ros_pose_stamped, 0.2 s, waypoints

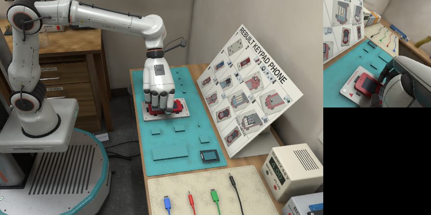R 617 -104 19, 2 -2 -100, 14 -99 3, 21, tips 24 37 153, 24 96 155, 9 61 105, -14 57 94, -30 56 84. Base. Camera 564 -819 704, 4 72 -69, 100 -4 2
pose: {position: {x: 0.6167, y: -0.1039, z: 0.0194}, orientation: {x: 0.997, y: 0.070, z: 0.008, w: 0.013}}
gripper: {position: 0.0208}
thumb: {thumb_x: 0.0238, thumb_y: 0.0366, thumb_z: 0.1531}
index: {index_x: 0.0241, index_y: 0.0961, index_z: 0.1548}
middle: {middle_x: 0.0088, middle_y: 0.0614, middle_z: 0.1052}
ring: {ring_x: -0.0137, ring_y: 0.0570, ring_z: 0.0940}
little: {little_x: -0.0303, little_y: 0.0557, little_z: 0.0844}
base: {forward: 0.0000, left: 0.0000, turn_left: 0.000}

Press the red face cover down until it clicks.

pose: {position: {x: 0.6155, y: -0.1035, z: 0.0083}, orientation: {x: 0.998, y: 0.070, z: 0.003, w: 0.012}}
gripper: {position: 0.0161}
thumb: {thumb_x: 0.0238, thumb_y: 0.0407, thumb_z: 0.1531}
index: {index_x: 0.0241, index_y: 0.0922, index_z: 0.1547}
middle: {middle_x: 0.0088, middle_y: 0.0614, middle_z: 0.1012}
ring: {ring_x: -0.0137, ring_y: 0.0570, ring_z: 0.0900}
little: {little_x: -0.0293, little_y: 0.0557, little_z: 0.0804}
